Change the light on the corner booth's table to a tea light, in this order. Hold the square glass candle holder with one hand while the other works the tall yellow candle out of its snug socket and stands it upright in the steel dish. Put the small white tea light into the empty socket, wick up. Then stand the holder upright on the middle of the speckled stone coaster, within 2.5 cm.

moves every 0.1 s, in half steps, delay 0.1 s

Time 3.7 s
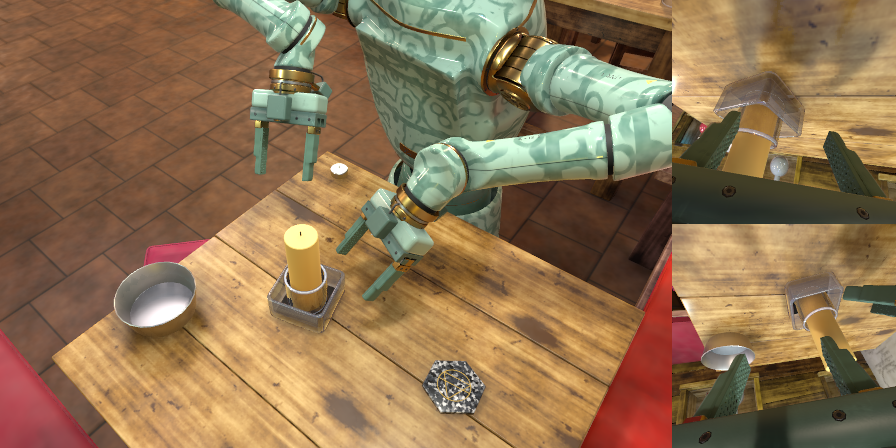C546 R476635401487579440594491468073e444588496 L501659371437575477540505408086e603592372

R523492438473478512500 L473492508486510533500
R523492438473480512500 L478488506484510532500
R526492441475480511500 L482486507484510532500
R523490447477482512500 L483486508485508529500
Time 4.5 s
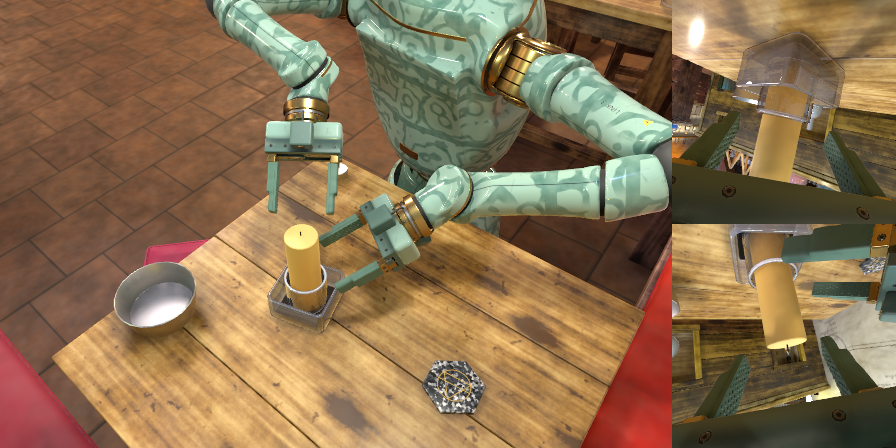C546 R484633379494557418600500493073e449597486 L493656374412541475527500404086e607609370

hold
hold
R502498501
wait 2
R502496501
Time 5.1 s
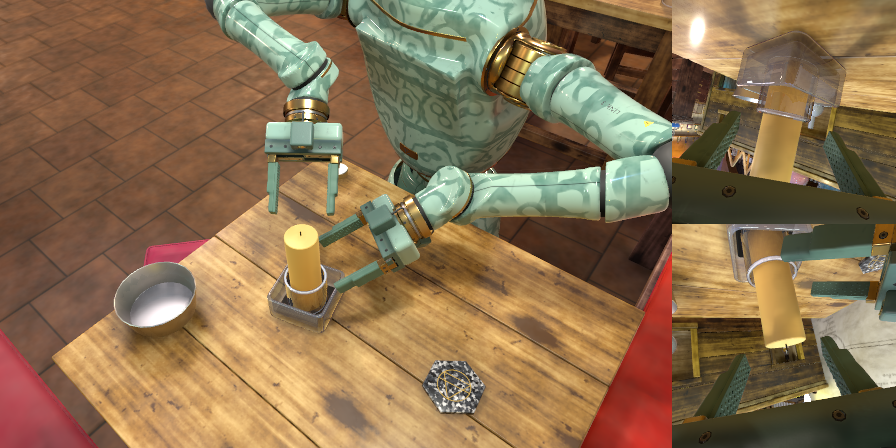C546 R484632379495556418600500494073e449597486 L493656374412541475527499404086e607609370

hold
hold
hold
R500510489 L486508498
R499520478 L472516494
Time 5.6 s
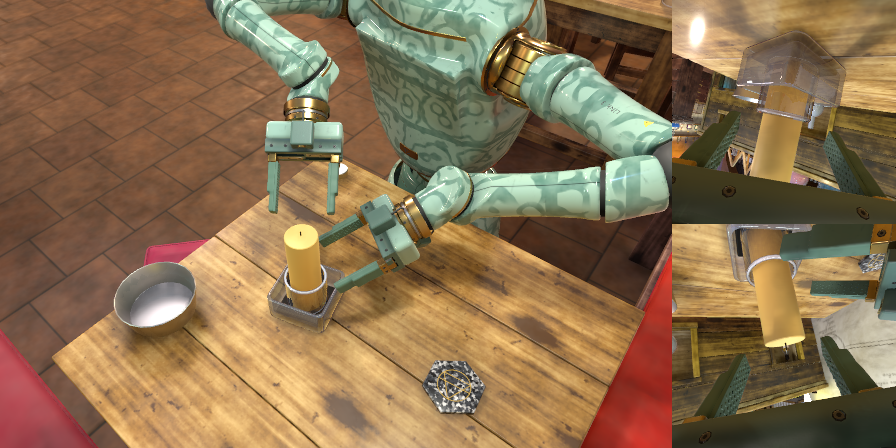C546 R484632379495556418600500493073e449598485 L493656374412541475527499404086e606608370

R499528467 L461526489
R498530464 L457526488e445496487
R501528468 L463522490e448492490
R500522476 L471518492e457494494
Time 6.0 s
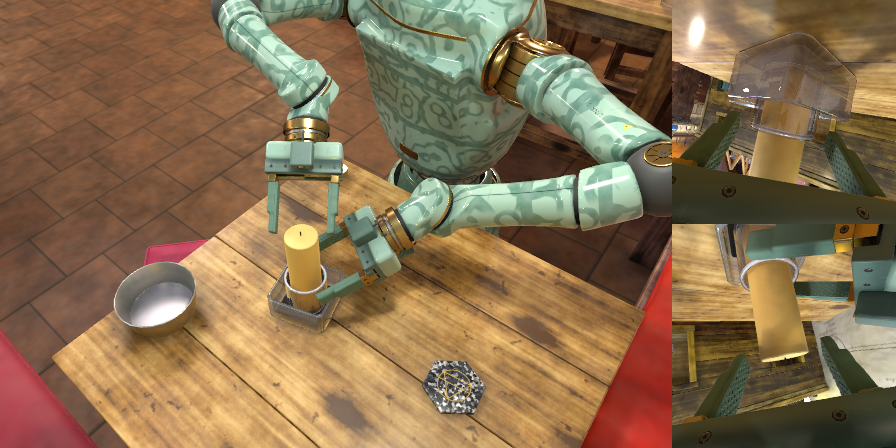C546 R484638373495557418600500494073e452602481 L485661372412541475527499404086e597608367

R499510487498500499500 L485510495e475498498
Le494500499
L501498503
R501498503500500500460 L501498503499498502460
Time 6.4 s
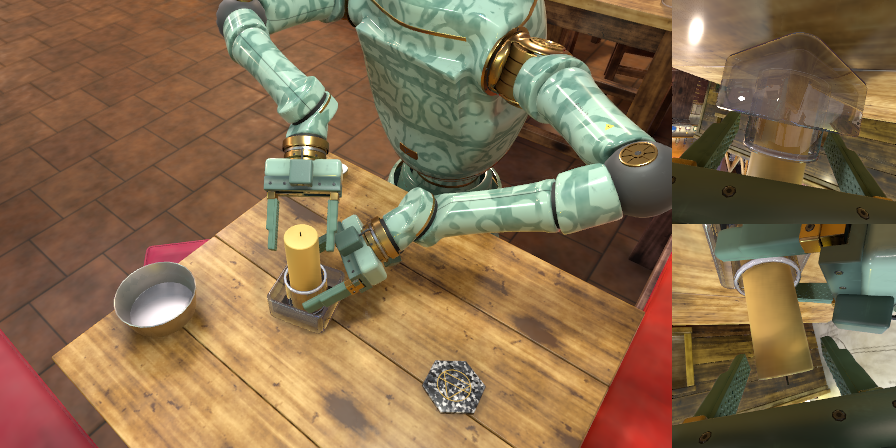C546 R484641369495556417600499494073e454604479 L481663371412541475527499404086e591607366

R500498500500500500460 L499498502499500502460
R502498501500500500460 L502498501500500500460
R502498501500500500490 L502498501500500500490
R502498501500500500490 L502498501500500500490
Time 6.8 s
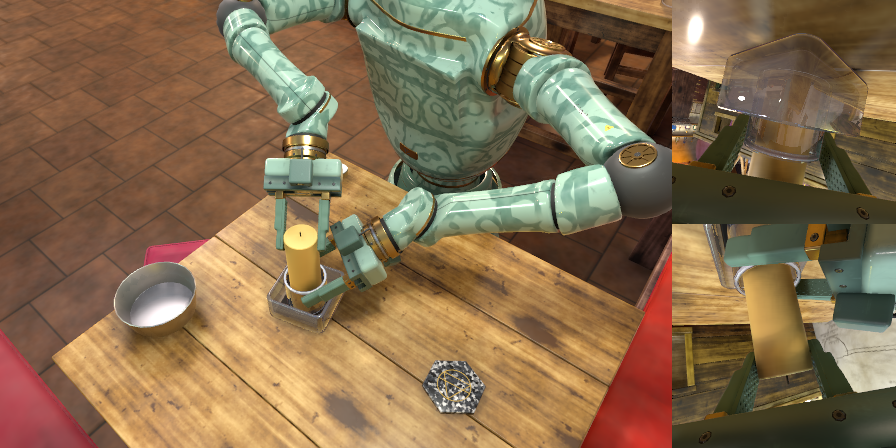C546 R484641369495556417600499494048e454604479 L481663371412540475527499404067e591608366

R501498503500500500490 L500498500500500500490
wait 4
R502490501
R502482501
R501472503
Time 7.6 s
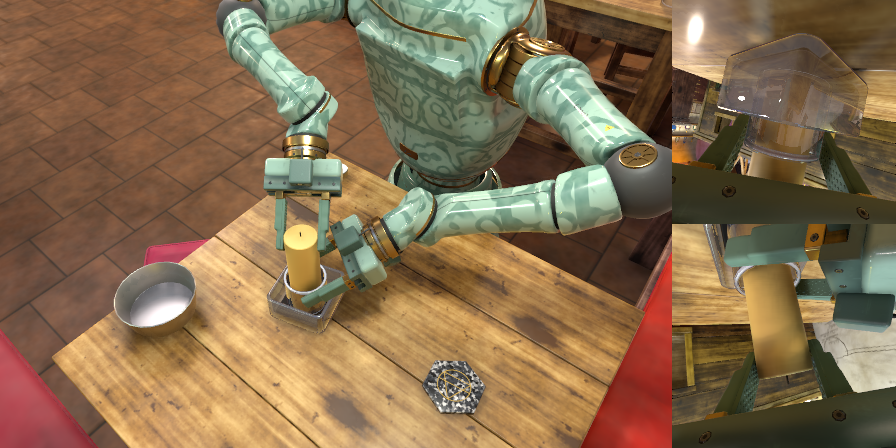C546 R484641369495557418600499493048e454604479 L481663370412540475527500404067e591608366

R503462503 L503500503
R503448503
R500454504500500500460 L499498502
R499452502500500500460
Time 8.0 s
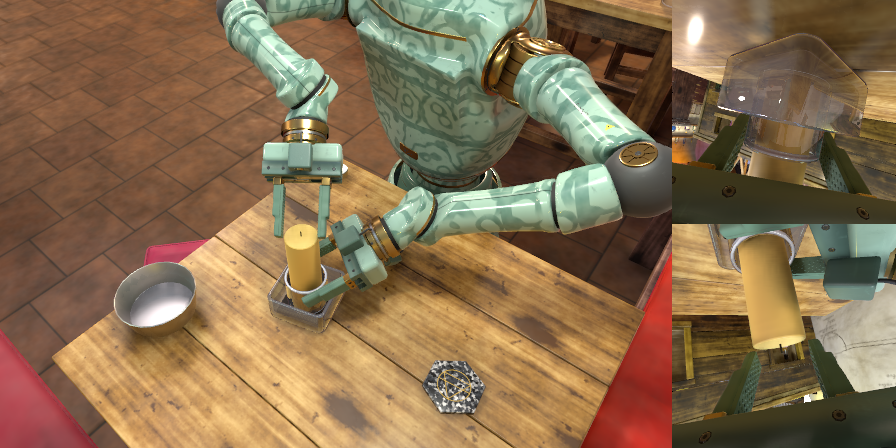C546 R484633369495556417600499494050e455600479 L481663371412541475527500404068e591608366

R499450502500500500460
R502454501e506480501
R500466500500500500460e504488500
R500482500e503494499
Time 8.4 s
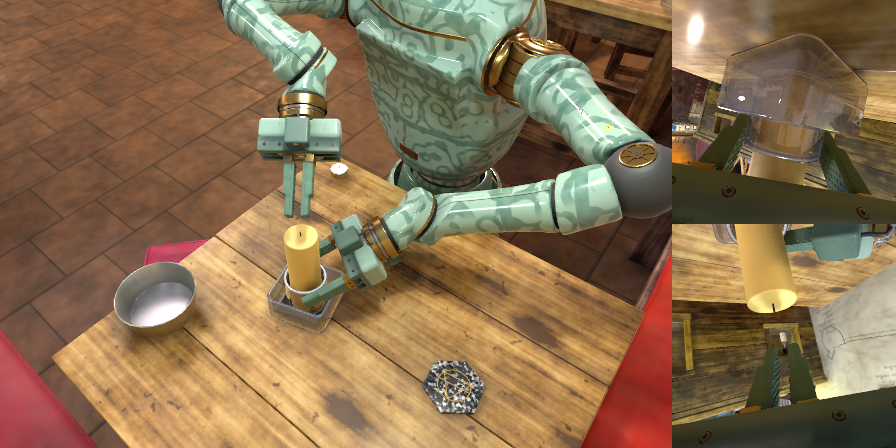C546 R484623369495556417600499494000e456595480 L481663371412541475527499404067e591608366

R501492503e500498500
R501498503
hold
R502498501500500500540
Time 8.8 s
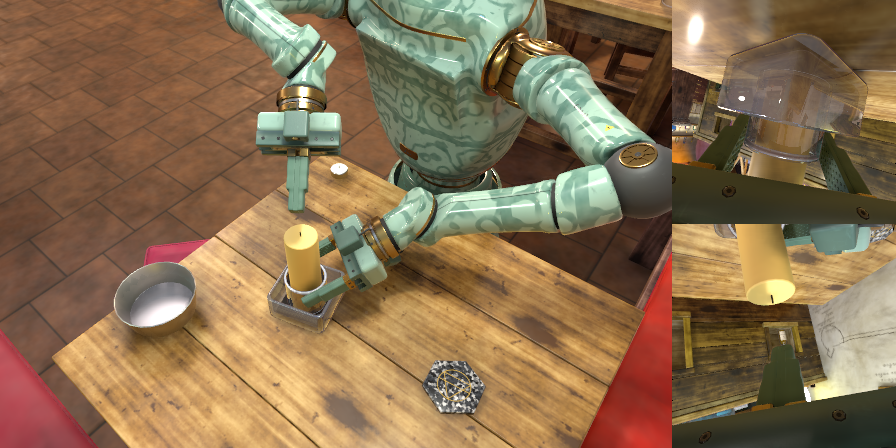C546 R484621369495556417600500494000e456594480 L481663371412541475527499404067e591608366

R502504501500496500540
R503512499497492501540
R502520496496488500521
R502524495496486500500
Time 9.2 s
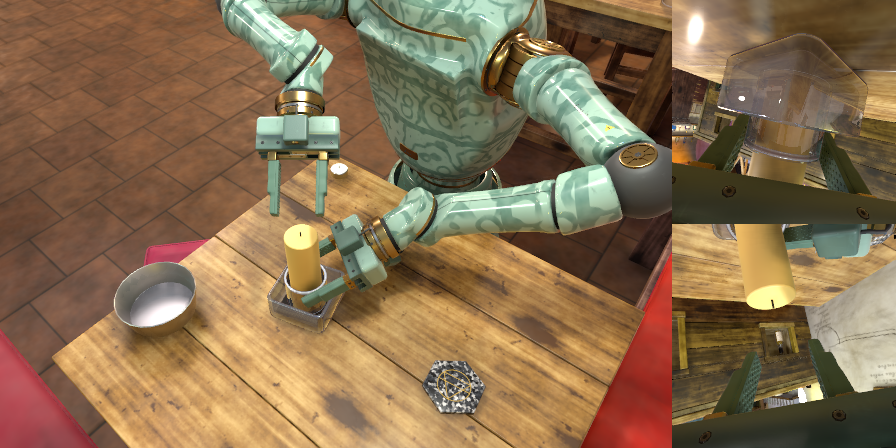C546 R484623369498555416600500498060e455596480 L481663371412541475527499404067e591608366

R502526496496486500500
R502526496496486500500
R503528497494486499500
R503530497495486498500
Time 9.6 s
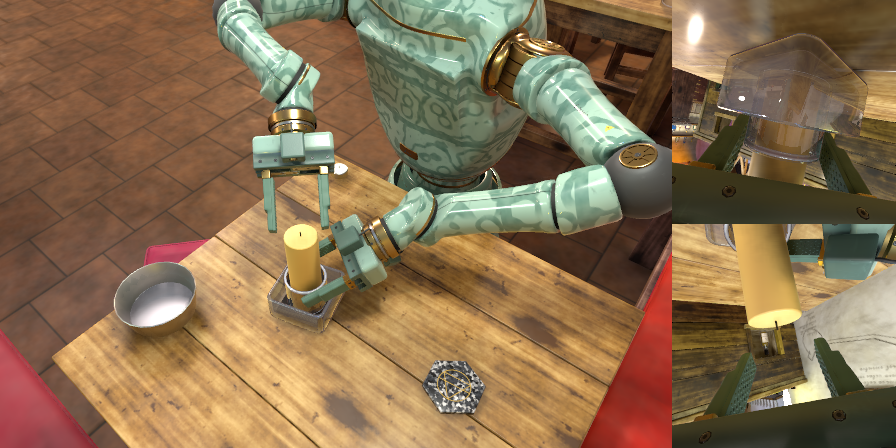C546 R484629368507552415600500509060e452602481 L481663371412540475527499404067e591608366

R503538497496488498500
R501548498497492501500
R500556500
R501560503
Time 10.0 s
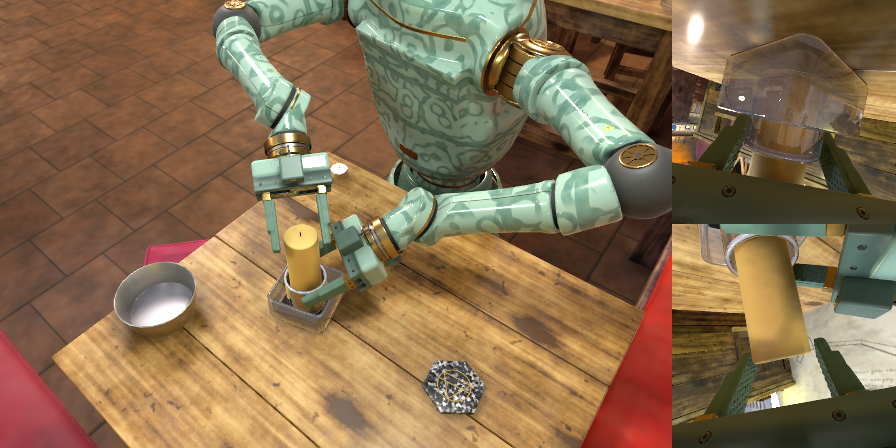C546 R485639367514550414599500516060e450609481 L481663371412540475527499404067e591608366

R501552503
R500538500
R500522500
R501508503
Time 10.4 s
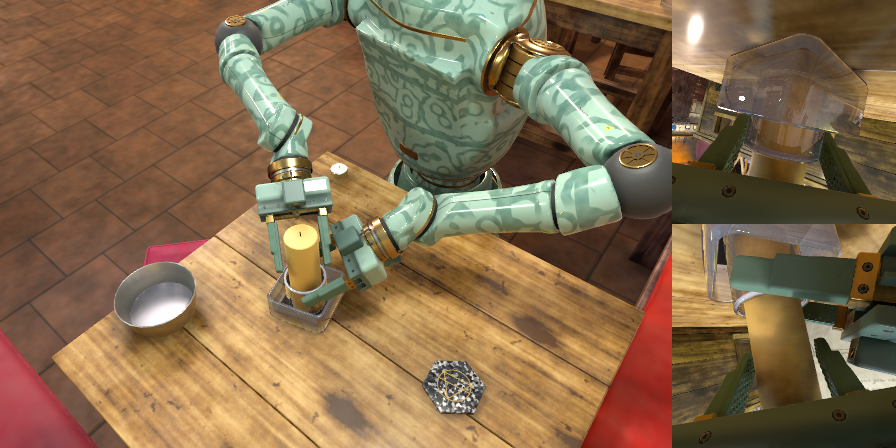C546 R485649367514550414599500516060e450616481 L481663371412540475527499404067e591608366

R501500503
R501498503500500500460
R502498501500500500460
R500498500500500500460
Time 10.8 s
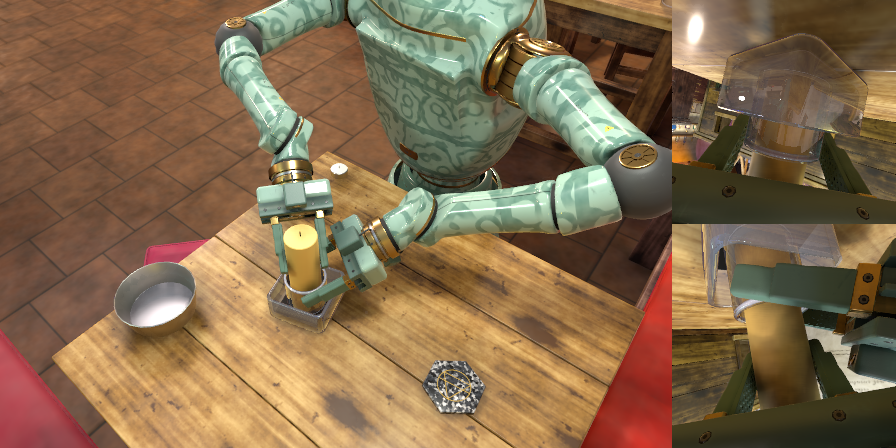C546 R485650367514550414599500516049e450617481 L481663371412540475527499404067e591608366

R500498500500500500490
R500498500500500500490
R500498500500500500490
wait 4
R501492503
R501486503
R503480503
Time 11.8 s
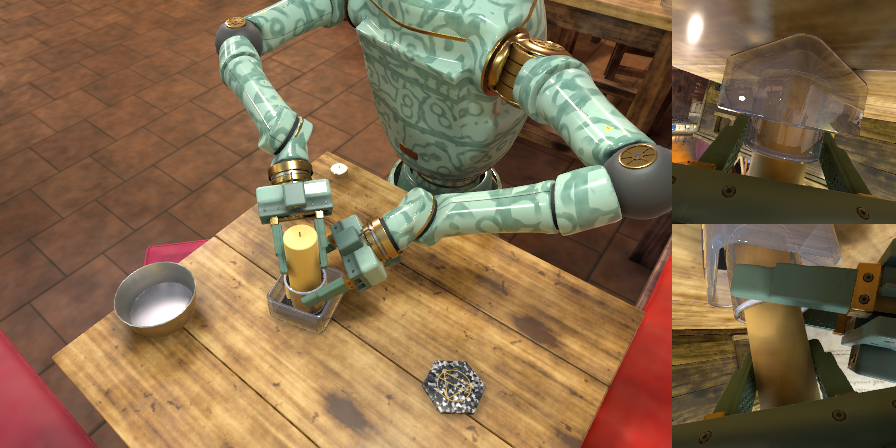C546 R485650367514550414599500516049e450617481 L481663371412540475527500404067e591608366

R505474504500500500500
R505468504
R503466503
R503464503
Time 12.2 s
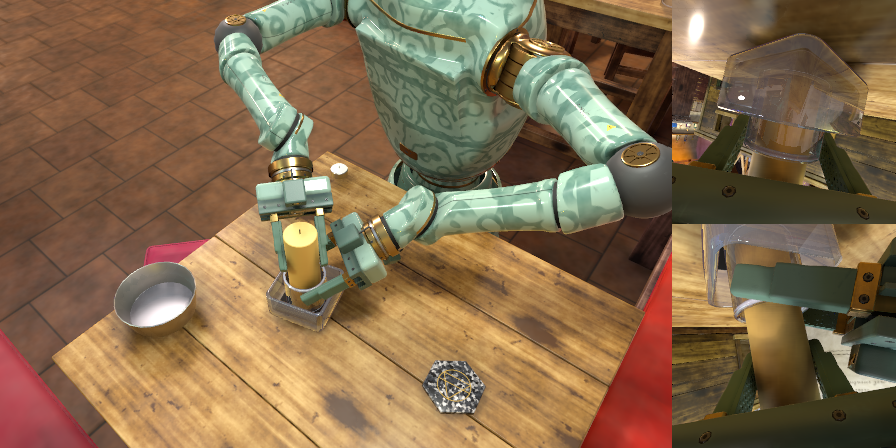C546 R485648367514550415599501516049e450615481 L481662371412540475527500404067e592607366

R503462503
hold
R504470506
R502460510
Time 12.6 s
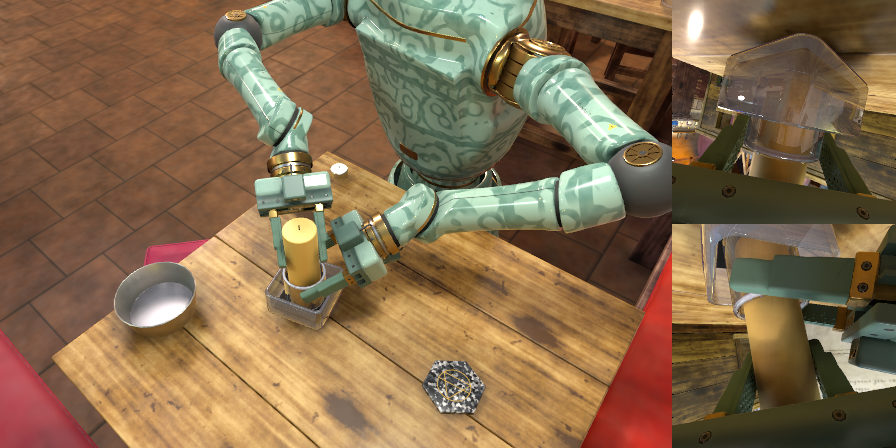C546 R485646367514551415599500516049e451613481 L481660371411538475527499404067e592607367

hold
hold
R501470507
R501464507
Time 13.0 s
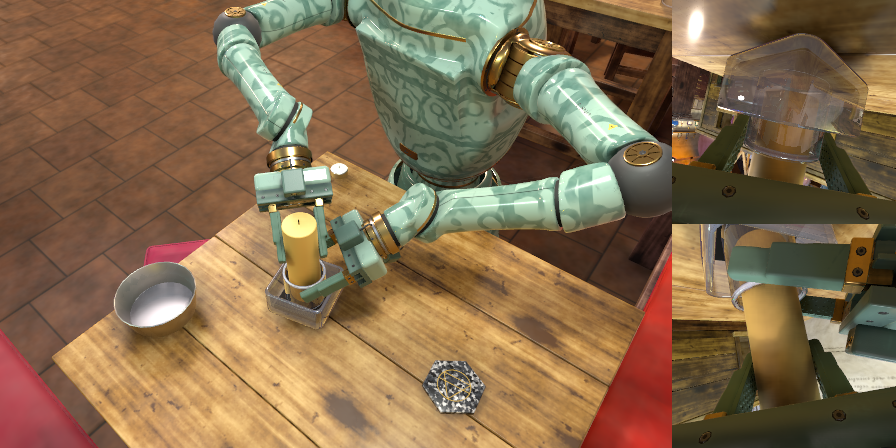C546 R485644367514550415599501516049e450612481 L481660371411538475527499404067e592607367

R503458508
R503456508
R502454505
R502452505
